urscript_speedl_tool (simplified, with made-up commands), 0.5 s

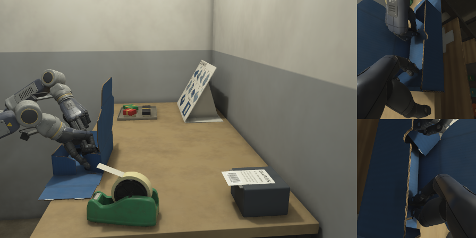R -286 399 900, 46 86 -21, 45 -2 89, 0, tips 10 38 124, 23 48 125, 6 49 121, -10 42 56, -22 42 51. L -369 368 1087, 23 96 15, -58 1 82, 73, tips 15 -3 125, 23 -90 126, 7 -92 125, -10 -40 65, -22 -39 59. Base. Camera 422, 0 27 96, 100 1 0

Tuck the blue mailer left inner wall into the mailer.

right: speedl(in_tool([0.000, 0.000, 0.000, 0.00, 0.00, 0.00]), a=5)
right: rq_move(255)
right: set_thumb([0.000, 0.000, 0.000])
right: set_index([0.000, 0.000, 0.000])
right: set_middle([0.000, 0.000, 0.000])
right: set_ring([0.000, 0.000, 0.000])
right: set_little([0.000, 0.000, 0.000])
left: speedl(in_tool([-0.032, -0.011, 0.020, 0.12, -0.20, 0.66]), a=5)
left: rq_move(51)
left: set_thumb([0.000, 0.000, 0.000])
left: set_index([0.000, 0.000, 0.000])
left: set_middle([0.000, 0.000, 0.000])
left: set_ring([0.000, 0.000, 0.000])
left: set_little([0.000, 0.000, 0.000])
set_base([0.000, 0.000, 0.000])
